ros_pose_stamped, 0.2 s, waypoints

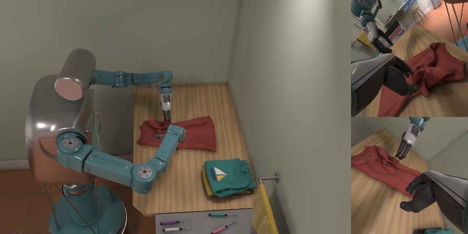R 542 -30 882, 0 1 -100, 43 90 1, 34, tips 15 22 125, 21 71 125, 4 71 125. L 503 195 854, 0 2 -100, -6 100 2, 33, tips 15 -23 124, 21 -70 126, 4 -71 125. Base. Camera 357 -1167 2220, 10 70 -71, 99 -13 2
right_pose: {position: {x: 0.5419, y: -0.0305, z: 0.8825}, orientation: {x: 0.219, y: 0.976, z: 0.003, w: 0.000}}
right_gripper: {position: 0.0336}
right_thumb: {thumb_x: 0.0148, thumb_y: 0.0225, thumb_z: 0.1246}
right_index: {index_x: 0.0208, index_y: 0.0707, index_z: 0.1252}
right_middle: {middle_x: 0.0040, middle_y: 0.0714, middle_z: 0.1253}
left_pose: {position: {x: 0.5033, y: 0.1951, z: 0.8539}, orientation: {x: -0.029, y: 1.000, z: 0.010, w: 0.002}}
left_gripper: {position: 0.0326}
left_thumb: {thumb_x: 0.0149, thumb_y: -0.0232, thumb_z: 0.1244}
left_index: {index_x: 0.0211, index_y: -0.0704, index_z: 0.1257}
left_middle: {middle_x: 0.0038, middle_y: -0.0712, middle_z: 0.1253}
base: {forward: 0.0000, left: 0.0000, turn_left: 0.000}

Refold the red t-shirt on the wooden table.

right_gripper: {position: 0.0338}
right_thumb: {thumb_x: 0.0151, thumb_y: 0.0229, thumb_z: 0.1246}
right_index: {index_x: 0.0208, index_y: 0.0708, index_z: 0.1251}
right_middle: {middle_x: 0.0040, middle_y: 0.0715, middle_z: 0.1253}
left_pose: {position: {x: 0.5090, y: 0.2081, z: 0.8544}, orientation: {x: -0.033, y: 0.999, z: 0.001, w: 0.001}}
left_gripper: {position: 0.0340}
left_thumb: {thumb_x: 0.0151, thumb_y: -0.0230, thumb_z: 0.1244}
left_index: {index_x: 0.0211, index_y: -0.0709, index_z: 0.1257}
left_middle: {middle_x: 0.0038, middle_y: -0.0713, middle_z: 0.1252}
base: {forward: -0.0001, left: -0.0001, turn_left: 0.000}
